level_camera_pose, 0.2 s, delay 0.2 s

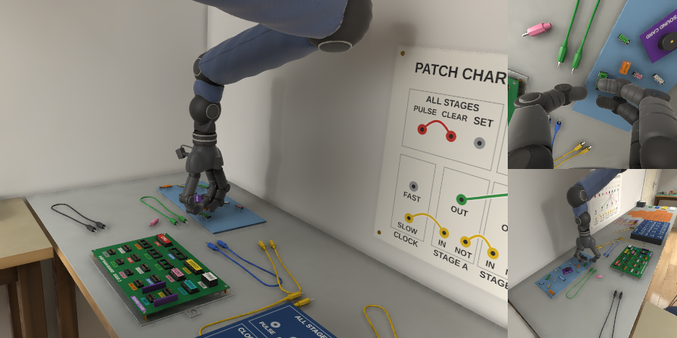R -109 475 1149, 0 100 -1, 56 1 83, 14, tips 0 -19 158, 15 17 160, -15 18 160. Camera 507, 1 30 95, 100 -4 0
R473619537500600499556501583014t500500500i500500500m500500500

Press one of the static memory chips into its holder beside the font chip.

R473621541500600499568501573013m500499500
